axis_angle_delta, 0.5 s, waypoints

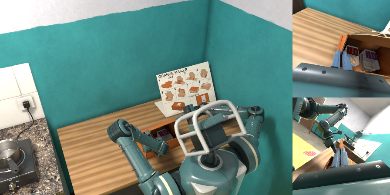R 448 -130 222, -12 99 12, 66 -1 75, 2. L 472 71 125, 86 0 -52, 1 -100 2, 8. Base. Camera -547 582 1252, 72 -37 -58, -48 -88 -3

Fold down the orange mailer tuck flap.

right position: 0.0 0.0 -0.1; gripper: 0.0
left position: -3.1 4.1 4.4; rotation: -0.01 1.00 0.03 16.1; gripper: 3.9
base: 0.0 0.0 0.0
